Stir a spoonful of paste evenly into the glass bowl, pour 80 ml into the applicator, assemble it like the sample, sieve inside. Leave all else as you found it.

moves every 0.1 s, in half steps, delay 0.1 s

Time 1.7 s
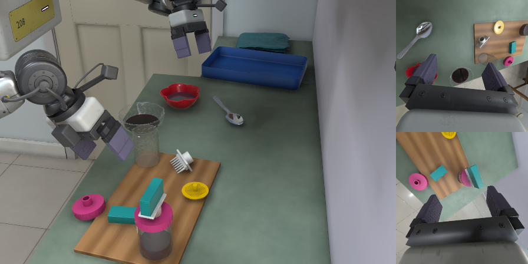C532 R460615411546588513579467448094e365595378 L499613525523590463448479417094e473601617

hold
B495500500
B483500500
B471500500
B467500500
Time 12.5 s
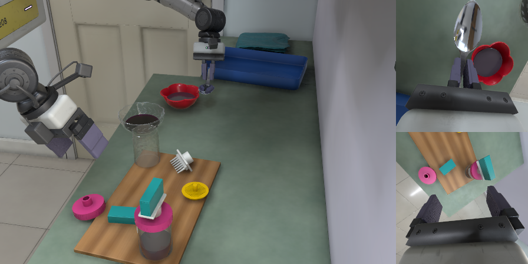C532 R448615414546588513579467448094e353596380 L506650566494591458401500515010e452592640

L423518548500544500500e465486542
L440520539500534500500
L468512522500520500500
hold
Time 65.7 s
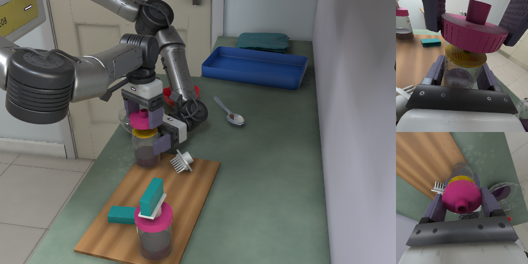C532 R467640485500600500424500565072e436580410 L466656483435501424424500565066e467606576

hold
R499508498
R499516498
R499524498
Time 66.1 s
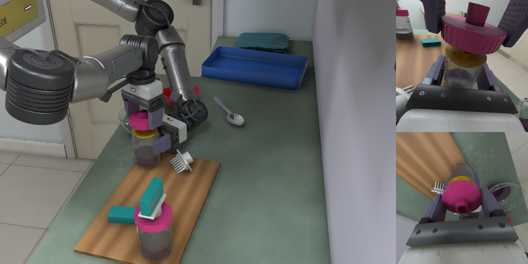C532 R467641484500600500424500565072e436581410 L466656483435501424424500565066e467606576

R500524500
R500524500
R500520500
R500516500
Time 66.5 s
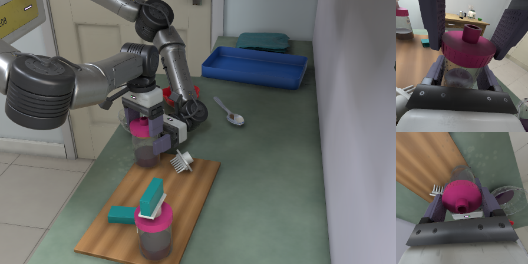C532 R467646484500600500424500565072e436583411 L466656483435501424424500565066e467606576

R500510500500508500500
R500506500500546500500
R501504498500586500500
R501504498500610500500
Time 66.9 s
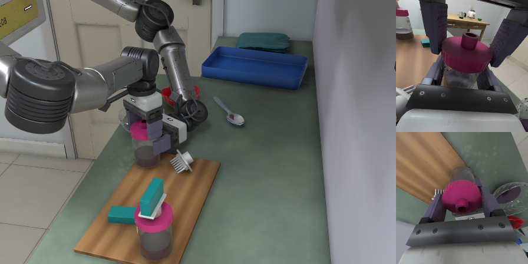C532 R467648484500600500439500579072e435585411 L466656483435501424424500565066e467606576

R501504498500616500500
R501504498498618499500
R501504496498616499500
R501504496500616500500
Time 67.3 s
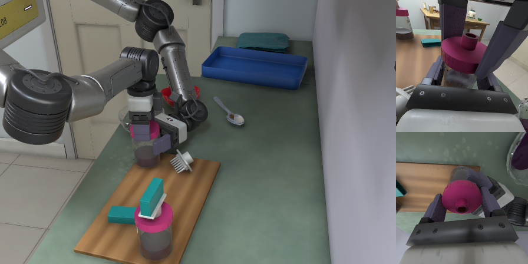C532 R467648484500600500515500599072e433590410 L466656483435501424424500565066e467606576

R499504496500616500500
R499504496499618502500
R499504496499618502500
R499504496499618502500
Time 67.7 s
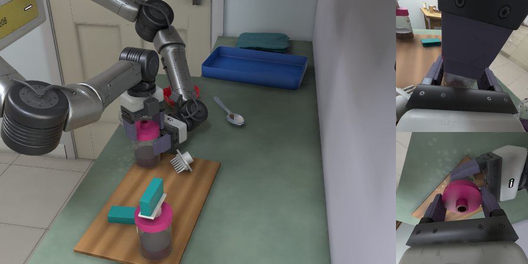C532 R467648484500600500582500557072e431596411 L466656483435501424424499565066e467606576

R497504495499616502500
R497504495499616502500
R497504495499616502500
R497504497499616502500
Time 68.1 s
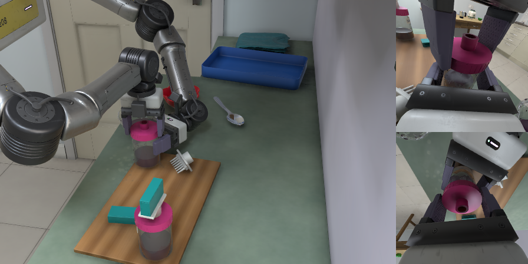C532 R467648484500600500598500480072e428601411 L466656483435501424424499565066e467606576

R497504497499612502500
R497504497499588502500
R497504497499560502500
R497504497499544502500
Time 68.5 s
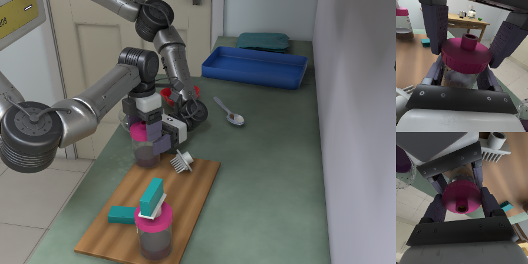C532 R467648484500600500563500422072e426607413 L466656483435501424424499565066e467606576

R497504497500540500500
R497504497500538500500
R497504497499538502500
R496504499499540502500
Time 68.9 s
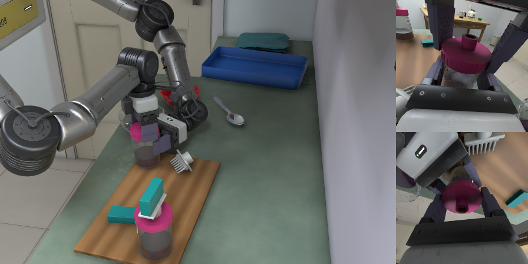C532 R467648484501600500540500408072e424610414 L466656483435501424424500565066e467606576

R496504499499540502500
R496504499499538502500
R496504499499538502500
R496504499499540502500
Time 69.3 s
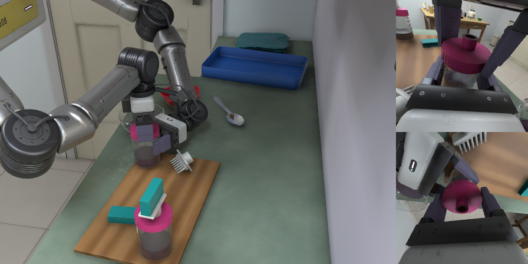C532 R467648484500600500513500401072e423612415 L466656483435501424424500565066e467606576

R496504499500544500500
R496504499500568500500e493512504
R496504501499596502500e498504501
R498506501499612502500e501498498
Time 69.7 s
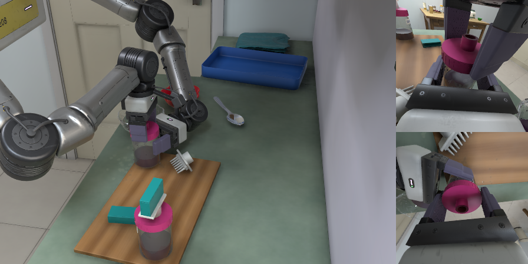C532 R467649484501600500473500404072e422614416 L466656483435501424424500565066e467606576

R498506501499610502500e500500500
R498504501500572500500
R496504501500530500500
hold
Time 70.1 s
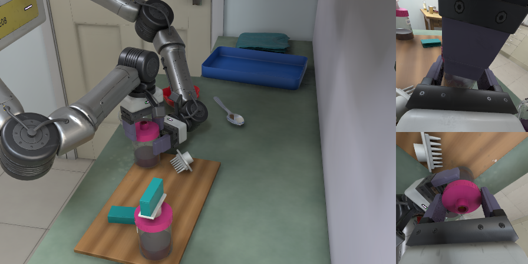C532 R467649484500600500423500437072e422614416 L466656483435500424424500565066e467606576

hold
hold
hold
hold
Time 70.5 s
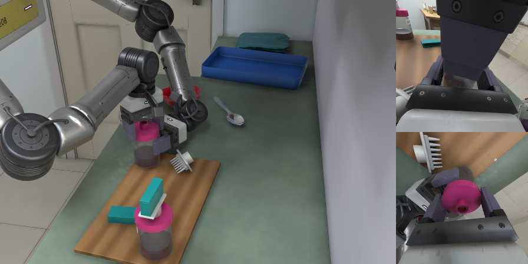C532 R467649484500600500422500437072e422615416 L466656483435501424424500565066e467606576

hold
R500500500
hold
hold
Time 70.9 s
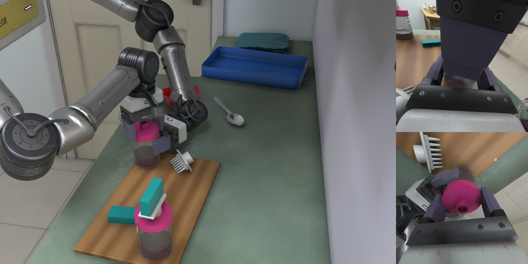C532 R467649484500600500422500437072e422615416 L466656483435501424424500565066e467606576

hold
hold
hold
hold
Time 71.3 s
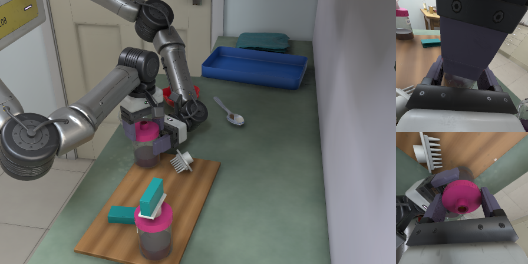C532 R467649484500600500422500437072e422615416 L466656483435501424424500565066e467606576

hold
R500500500500500500512
hold
hold
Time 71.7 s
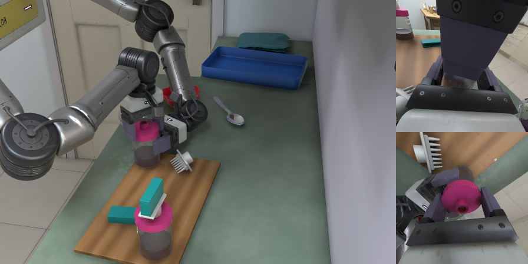C532 R467649484500600500422500437072e422615416 L466656483435501424424500565066e467606576

hold
hold
hold
R500500500500490500500
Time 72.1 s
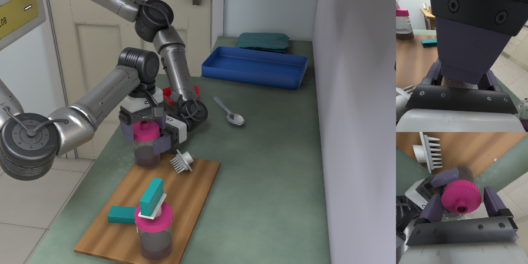C532 R467649484500600500422500437084e422615416 L466656483435500424424500565066e467606576

R498502499500452500500
R498504499500414500500
R498504499500394500500
R499502498500390500500
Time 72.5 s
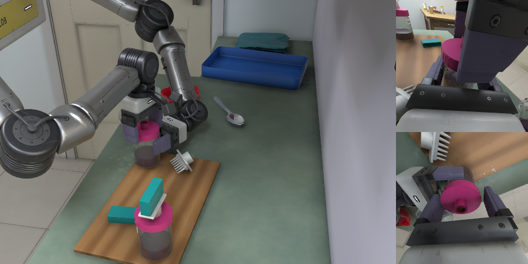C532 R466649484500600500453500412084e423612415 L466656483435500424424500565066e467606576

R499500498500390500500
R501498498500390500500
R500500500500390500500
R502500499500390500500
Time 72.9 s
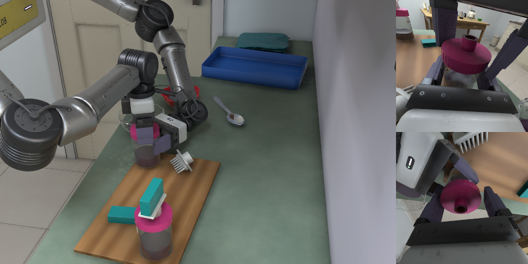C532 R466649484500600500529500404084e426605412 L466656483435500424424500565066e467606576

R501500498500390500500
R502498499500390500500
R502500501500390500500
R501502502500388500500
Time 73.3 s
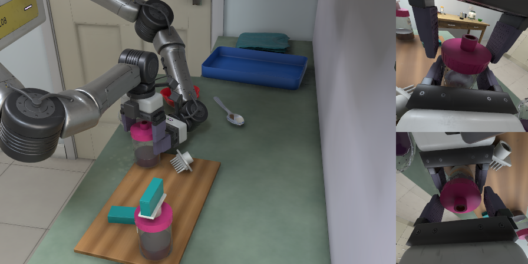C532 R467649483500600500588500453084e429599411 L466656483435500424424500565066e467606576

R502500501500390500500
R502498499500390500500
R502500501500390500500
R502500501500390500500
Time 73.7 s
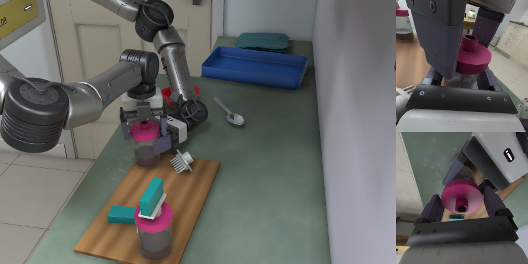C532 R467649483500600500596500529084e431594410 L466656483435501424424500565066e467606576

R499500502500390500500
R499500502500390500500
R501500502500388500500
R501500502500388500500
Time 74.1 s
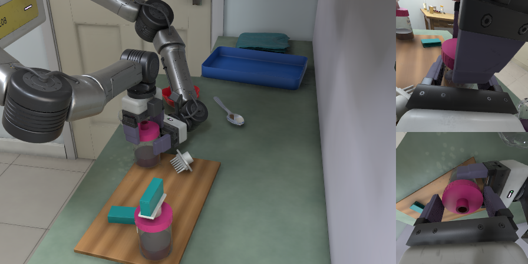C532 R467649484500600500548500588084e433589410 L466656483435501424424500565066e467606576

R499500502500390500500
R498500501500390500500
R499500502500390500500
R499500502500400500500
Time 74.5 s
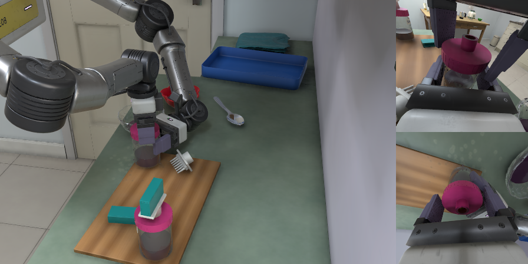C532 R467649484500600500471500596084e435585411 L466656483435500424424500565066e467606576

R500498500500438500500
R498500499
hold
R500500500500500500460
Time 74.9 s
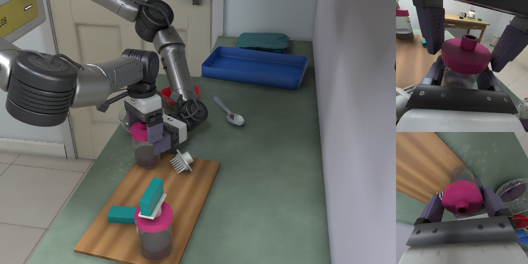C532 R467649484500600500438500579084e436582411 L466656483435501424424500565066e467606576

R500500500500500500460
R500500500500500500460
hold
R500500500500500500460
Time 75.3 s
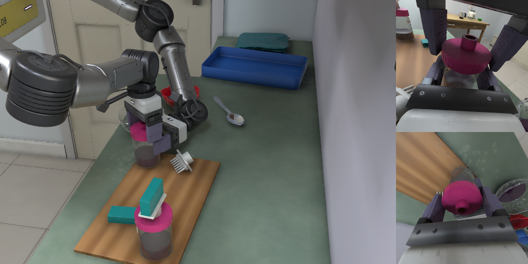C532 R467649484500600500438500579073e436582411 L466656483435501424424500565066e467606576

R500500500500500500490
R500500500500500500490
R500500500500500500490
hold
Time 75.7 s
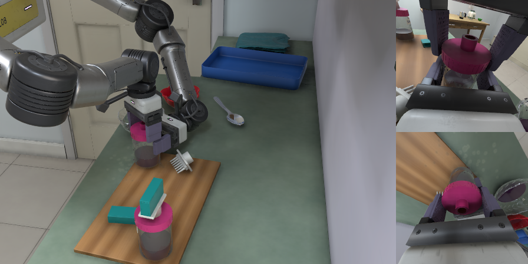C532 R467649484500600500438500579071e436582411 L466656483435501424424500565066e467606576

hold
hold
hold
hold
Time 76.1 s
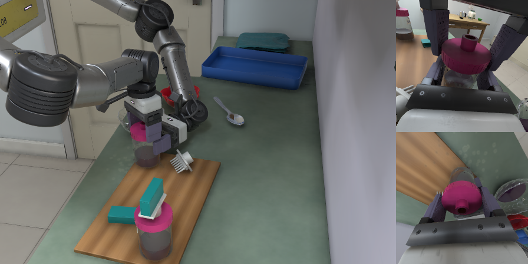C532 R467649484500600500438500579071e436582411 L466656483435501424424500565066e467606576

hold
hold
R499500502
hold
